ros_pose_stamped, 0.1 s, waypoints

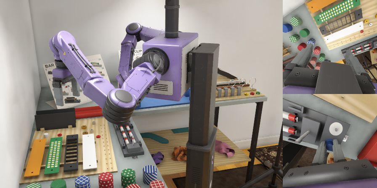R 328 -15 866, 1 0 -100, 92 -40 1, 21. L 351 423 1133, 0 0 -100, 0 -100 0, 94. Base. Camera -306 1270 1540, 36 -86 -36, -92 -38 -1
right_pose: {position: {x: 0.3276, y: -0.0152, z: 0.8660}, orientation: {x: 0.836, y: 0.548, z: 0.003, w: 0.004}}
right_gripper: {position: 0.0209}
left_pose: {position: {x: 0.3508, y: 0.4225, z: 1.1327}, orientation: {x: 1.000, y: -0.002, z: 0.001, w: 0.002}}
left_gripper: {position: 0.0940}
base: {forward: 0.0000, left: 0.0000, turn_left: 0.000}

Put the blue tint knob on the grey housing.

right_pose: {position: {x: 0.3275, y: -0.0153, z: 0.8660}, orientation: {x: 0.837, y: 0.548, z: 0.001, w: 0.000}}
right_gripper: {position: 0.0319}
left_pose: {position: {x: 0.3508, y: 0.4227, z: 1.1326}, orientation: {x: 1.000, y: -0.001, z: 0.001, w: 0.001}}
left_gripper: {position: 0.0592}
base: {forward: 0.0001, left: 0.0000, turn_left: 0.000}
